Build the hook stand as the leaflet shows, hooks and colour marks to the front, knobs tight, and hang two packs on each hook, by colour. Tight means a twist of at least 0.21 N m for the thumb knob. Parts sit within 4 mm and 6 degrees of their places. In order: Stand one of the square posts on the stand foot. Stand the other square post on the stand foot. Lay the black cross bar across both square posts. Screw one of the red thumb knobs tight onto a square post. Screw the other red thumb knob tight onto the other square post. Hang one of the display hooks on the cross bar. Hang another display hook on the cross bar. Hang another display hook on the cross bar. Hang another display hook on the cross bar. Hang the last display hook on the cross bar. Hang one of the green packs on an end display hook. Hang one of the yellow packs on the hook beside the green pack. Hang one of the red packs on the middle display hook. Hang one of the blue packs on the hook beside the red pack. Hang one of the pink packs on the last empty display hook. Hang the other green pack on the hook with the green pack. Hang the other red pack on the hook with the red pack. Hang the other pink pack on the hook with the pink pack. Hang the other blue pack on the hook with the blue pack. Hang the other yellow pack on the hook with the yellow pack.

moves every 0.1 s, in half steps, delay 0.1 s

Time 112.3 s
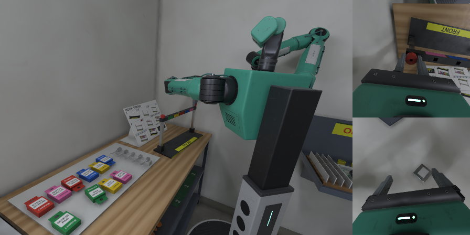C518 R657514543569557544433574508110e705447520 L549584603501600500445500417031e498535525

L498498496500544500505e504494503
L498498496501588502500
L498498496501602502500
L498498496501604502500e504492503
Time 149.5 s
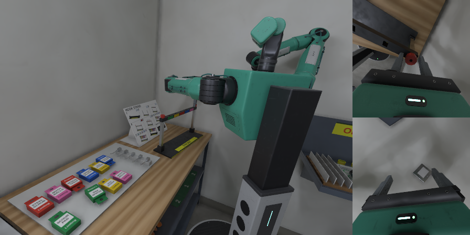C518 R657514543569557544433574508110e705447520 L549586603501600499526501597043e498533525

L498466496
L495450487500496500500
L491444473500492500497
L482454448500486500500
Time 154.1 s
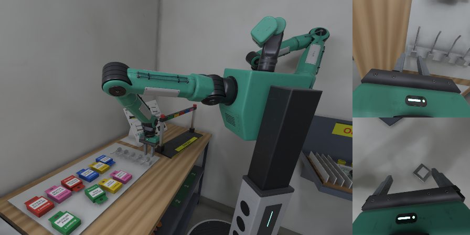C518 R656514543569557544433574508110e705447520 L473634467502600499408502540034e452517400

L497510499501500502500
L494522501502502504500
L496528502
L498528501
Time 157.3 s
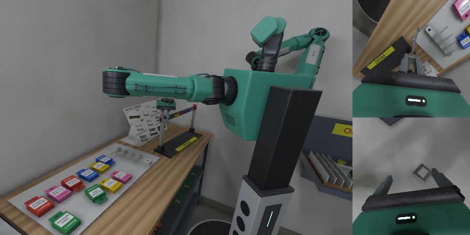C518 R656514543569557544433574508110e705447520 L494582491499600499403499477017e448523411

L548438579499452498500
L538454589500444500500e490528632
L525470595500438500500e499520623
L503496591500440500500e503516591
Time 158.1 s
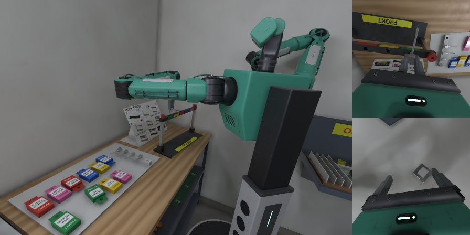C518 R656514543569557544433574508110e705448519 L497576524500600498443499418017e445532448

L499502503
hold
hold
hold
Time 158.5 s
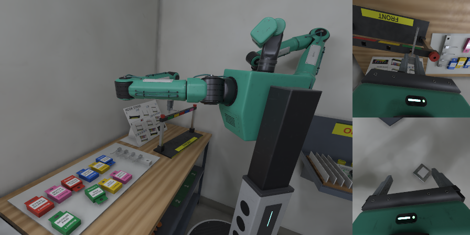C518 R656514543569557544433574508110e705448519 L497577525500600499445499417017e445532449

L501504497
L503508496501500497500
L503508496
L503508496
L503510496
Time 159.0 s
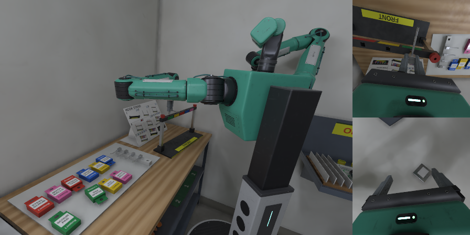C518 R656514543569557544433574508110e705448519 L497579524501600499445500417017e445533448

L504510498
L504508498
L504508498
L503508496
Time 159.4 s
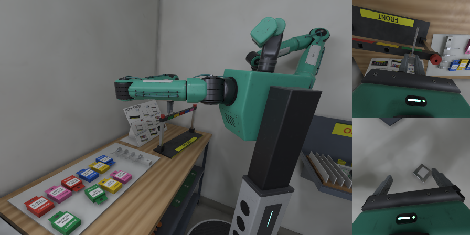C518 R656514543569557544433574508110e705448519 L497581524501600499445500417017e445533447

L501510497
L502510499
L502508499
L504508498
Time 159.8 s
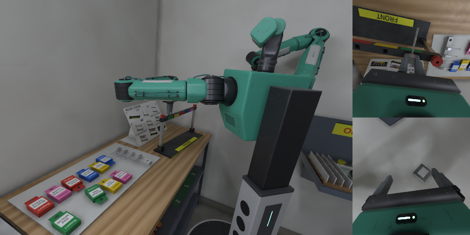C518 R656514543569557544433574508110e705448519 L497584524501600499445500417017e445534447

L504510498
L504510498
hold
L501500497
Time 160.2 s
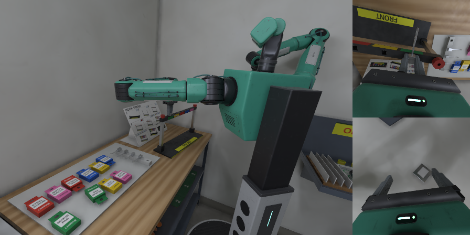C518 R656514543569557544433574508110e705448519 L497586524501600499445500417017e445535447

hold
hold
L502500499499500498515
hold
hold
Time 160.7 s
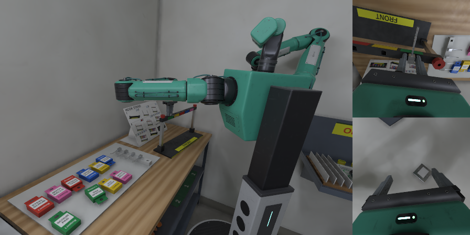C518 R656514543569557544433574508110e705448520 L497586524502600499445500417032e445535447

hold
hold
L503484496
L501464497
L491450496501502502500
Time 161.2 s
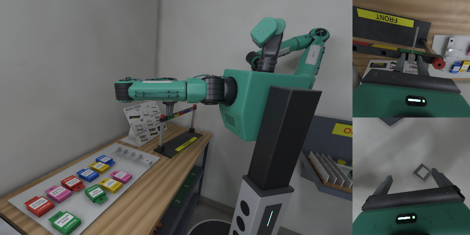C518 R656514543569557544433574508110e705448519 L497585524502600499444500417032e445535447

L477444491501508502500
L451450480500520500500
L422466468500530500500
L408484458500540500500
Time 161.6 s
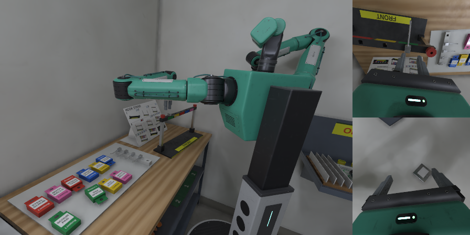C518 R656514543569557544433574508110e705448519 L489574521501600499436500423032e444530438

L405500448500546500500
L415522441500550500500
L428544436501552502500
L442562433501552502500
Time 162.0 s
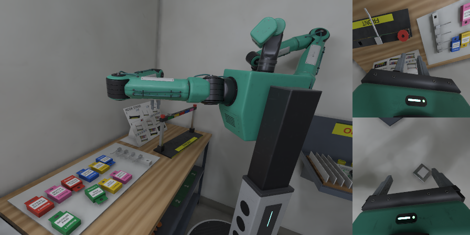C518 R656514543569557544433574508110e705448520 L469577510502600499414501450032e446525417

L457572435501550502500
L468580435500548500500
L479586439500544500500
L487590441501542502500
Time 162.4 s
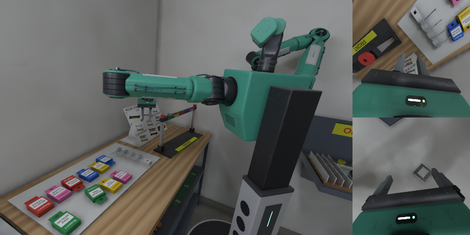C518 R656514543569557544433574508110e705448520 L460594495501600499401501484032e450520404

L493592443501540502500
L497594443500540500500
L500592444502538499500
L502590447503536501500
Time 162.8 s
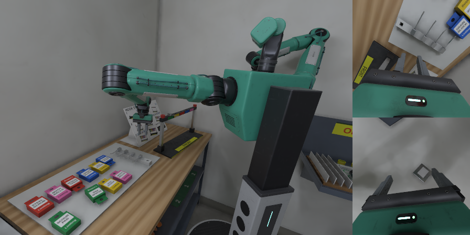C518 R656514543569557544433574508110e705448520 L459612484501600499401501511032e451517401

L503586449501534502500e497510504
L504568460500528500500
L502546474500518500500
L503524485500510500500
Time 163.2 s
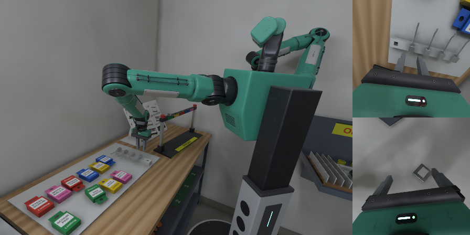C518 R656514543569557544433574508110e705448520 L459632473501600499407501537032e451518401

L503508494
hold
hold
L502496499
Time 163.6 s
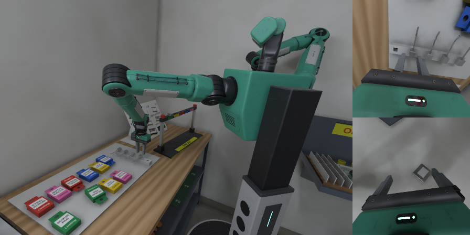C518 R656514543569557544433574508110e705448520 L459634472501600499408501540032e451518402

hold
hold
L500496500
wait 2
L503510501
